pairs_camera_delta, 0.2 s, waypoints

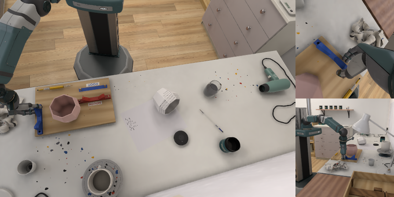R -536 52 827, 49 14 86, -82 39 41, 39, tips 15 19 124, 21 73 125, 4 74 125. Base. Camera 891, 12 -39 -91

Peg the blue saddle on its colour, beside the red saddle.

position x=+0 y=+1 z=+1 grip=-8 thumb thumb_x=+0 thumb_y=+4 thumb_z=+0 index index_x=+0 index_y=-5 index_z=+0 middle middle_x=+0 middle_y=-5 middle_z=+0
